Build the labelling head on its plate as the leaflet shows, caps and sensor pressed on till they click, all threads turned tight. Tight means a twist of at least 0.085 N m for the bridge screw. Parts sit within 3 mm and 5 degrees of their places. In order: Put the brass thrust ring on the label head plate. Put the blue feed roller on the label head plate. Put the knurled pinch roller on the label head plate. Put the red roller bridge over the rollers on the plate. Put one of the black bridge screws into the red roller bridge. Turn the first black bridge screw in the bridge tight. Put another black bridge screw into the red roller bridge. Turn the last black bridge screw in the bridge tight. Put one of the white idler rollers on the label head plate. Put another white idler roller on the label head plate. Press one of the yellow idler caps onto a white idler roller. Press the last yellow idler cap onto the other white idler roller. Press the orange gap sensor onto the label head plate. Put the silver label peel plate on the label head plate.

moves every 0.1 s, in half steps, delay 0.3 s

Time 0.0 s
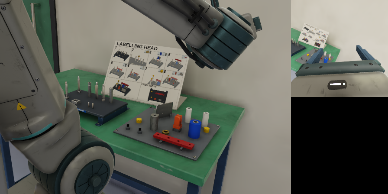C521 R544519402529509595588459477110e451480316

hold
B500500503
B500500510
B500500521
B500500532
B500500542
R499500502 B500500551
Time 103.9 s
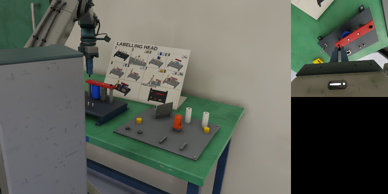C521 R439590544500600499555499417009e446506460

hold
hold
R502508501
R502516501
R502518501
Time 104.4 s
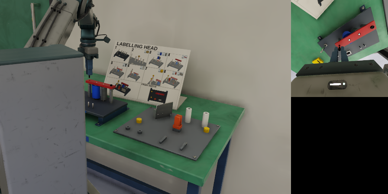C521 R439590544500600499555499417009e446506460

R500512500
R500508500
R500508500
R500506500
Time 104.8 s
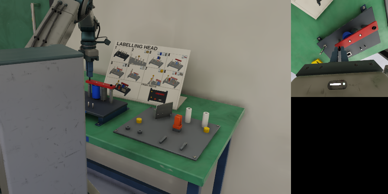C521 R440593544500600499555499417009e446507461

hold
hold
R498504499
R498508499
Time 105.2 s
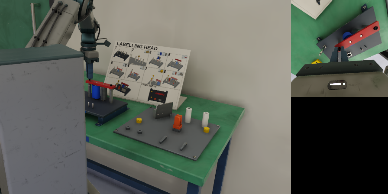C521 R440594544500600499555499417009e446507461

R500510500
R500506500
R500504500
R500506500500508500500
R500506500500548500500
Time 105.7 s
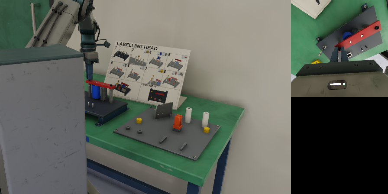C521 R439596544500600499555499417009e446507461

R501506498500594500500
R501506498500618500500
R501506498500622500500
R501504498500622500500
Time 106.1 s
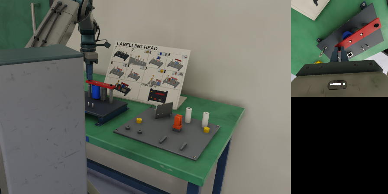C521 R439596544500600499535499406009e444506461

R501504498500624500500
R501504498500624500500
R501504498500624500500
R501504498498622499500
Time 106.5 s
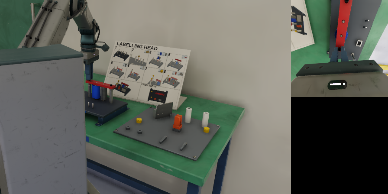C521 R439596544500600500460500408009e439505461

R501504498497622501500
R501504498500624500500
R500504500500624500500
R500504500500624500500
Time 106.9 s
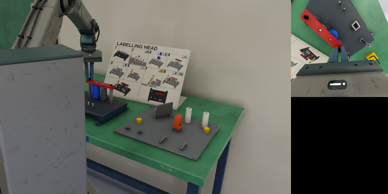C521 R440596544501600500404501473009e432505462

R500504500500622500500
R500504500500622500500
R500504500500624500500
R500504500500624500500
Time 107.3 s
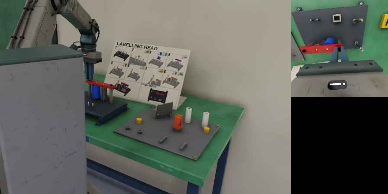C521 R440596544500600499418501558009e426506463

R500504500500622500500
R500504500500622500500
R500504500500624500500
R500504500500624500500
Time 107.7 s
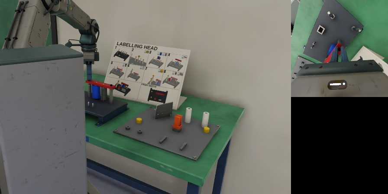C521 R440595544500600499504501600009e418507464

R500504500500624500500
R500504500500622500500
R500502500498614499500
R500500500498574499500
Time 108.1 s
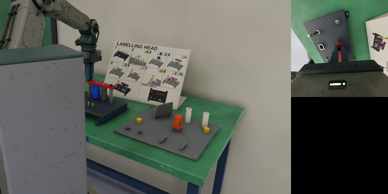C521 R440595544500600500580500561009e411510465

R500496500500530500500
hold
hold
R500496500500500500510
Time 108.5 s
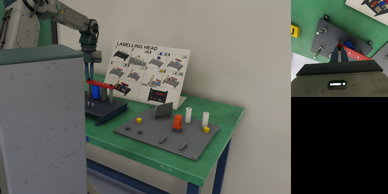C521 R440595544500600499600500502009e408512466

hold
hold
hold
R500500500500492500500
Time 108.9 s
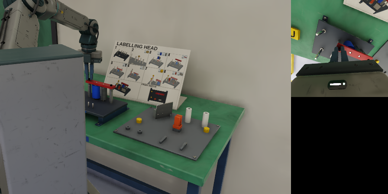C521 R440595544500600499600500499019e408512466

R500502500500452500500
R501502498500410500500
R503500499500388500500
R500500500500382500500
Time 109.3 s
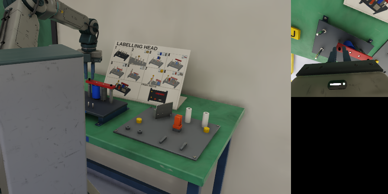C521 R440595544500600499600500505019e409512466

R497500501500382500500
R500500500500382500500
R500498500500382500500
R501500498500382500500
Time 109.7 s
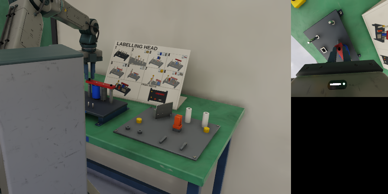C521 R440595544500600499566500575019e414509465

R500500500500382500500
R500500500500382500500
R500498500500382500500
R498500499500382500500
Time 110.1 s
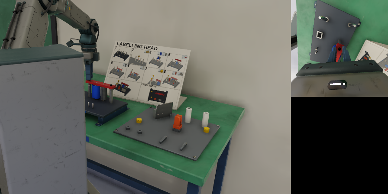C521 R440595544501600499497501600019e419507464

R500500500498382499500
R500500500498382499500e538498498
R500500500500382500500
R503498499499384502500
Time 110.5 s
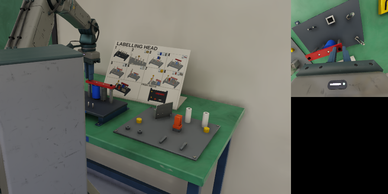C521 R440595544501600500416501554019e426505463

R500500500500384500500
R500500500500382500500
R500500500500382500500
R500500500500382500500
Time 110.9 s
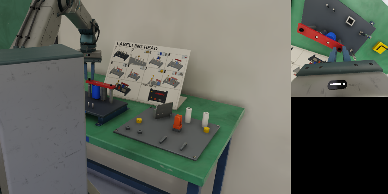C521 R440595544500600499402500482019e432505462

R500500500500382500500
R500500500500382500500
R501500498500382500500
R500500500498382499500
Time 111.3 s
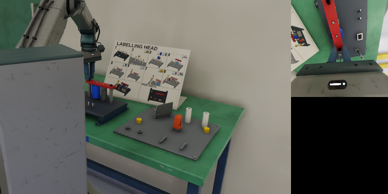C521 R439596544500600499459500409019e440505461

R500500500498382499500
R500500500500382500500
R500500500502384501500
R498500499500390500500
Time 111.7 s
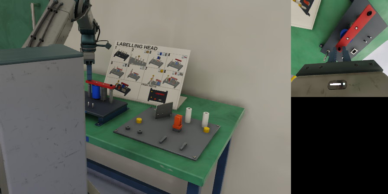C521 R439595544500600499532499405019e444506461

R500500500500430500500
R500500500500474500500
R500500500500496500500
hold
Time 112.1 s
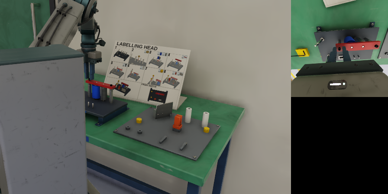C521 R439596544500600499595499467019e451509461

hold
R500500500500500500481
hold
hold
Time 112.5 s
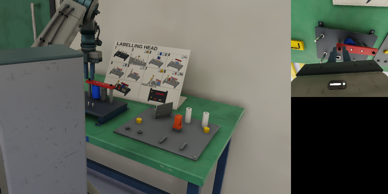C521 R439596544500600499596500472019e451509461

hold
R500500500500508500500
R500500500500548500500
R500500500500592500500
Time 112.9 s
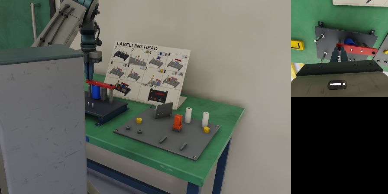C521 R439596544500600499596500472008e451509461

R500500500500614500500
R500500500500616500500
R500500500500616500500
R500500500500618500500
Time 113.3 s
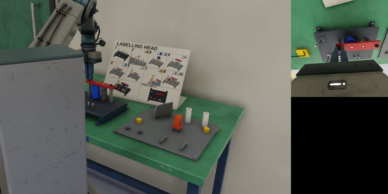C521 R439596544500600499581499442008e448508461

R500500500501618498500
R500500500501616498500
R500500500500616500500e478496501
R500500500500618500500
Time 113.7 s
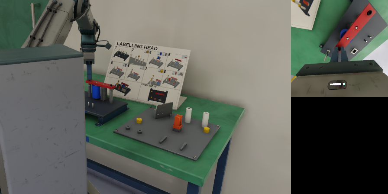C521 R439596544500600499499499400008e440506462

R500500500500618500500
R500500500500618500500
R500500500500618500500
R500500500500616500500
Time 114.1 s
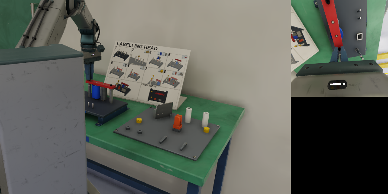C521 R439596544500600499424500435008e435505462

R500500500500616500500
R500500500500618500500
R500500500501618498500
R500500500501618498500
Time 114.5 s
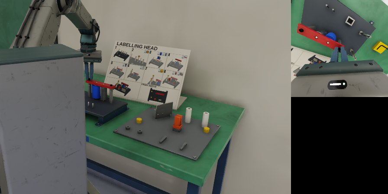C521 R440595544500600499400500504008e430505462

R500500500500618500500
R500500500500616500500
R500500500500616500500
R500500500500618500500
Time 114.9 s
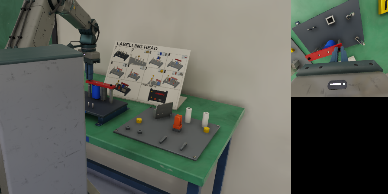C521 R440595544501600499438501578008e424506463

R500500500500618500500
R500500500500618500500
R500500500500616500500
R500500500501616498500
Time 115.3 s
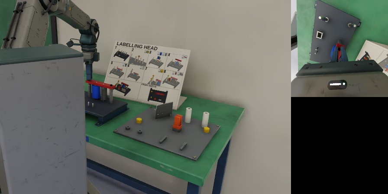C521 R440595544500600499528501596008e416508465

R500500500501618498500
R500500500500610500500
R500500500500570500500
hold
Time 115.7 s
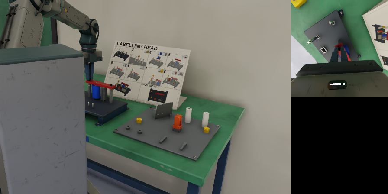C521 R440595544500600500591500542008e410511466

R500500500500504500500
hold
R500500500500500500510
hold
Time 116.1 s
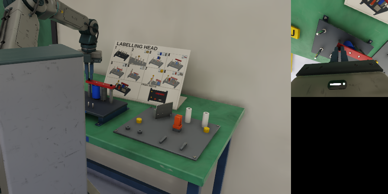C521 R440595544500600500600500501008e408512466

hold
hold
R501500498500492500500
R501500498500452500500
